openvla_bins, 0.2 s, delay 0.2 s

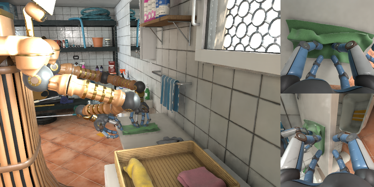R -158 258 1405, 79 51 35, -58 42 70, 62, tips 0 -41 178, 39 -1 179, 0 41 179, -41 0 179. L -1 228 1460, 2 97 25, -37 24 -90, 48, tips 0 33 179, 34 0 179, 0 -34 179, -34 -1 179. Base. Camera 611, -1 -97 -25

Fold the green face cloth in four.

128 128 128 128 128 128 80 128 128 128 129 129 128 128 128 128 128 128 128 120 128 126 128 127 128 66 128 128 128 128 128 128 128 129 128 128 128 128 128 128 128
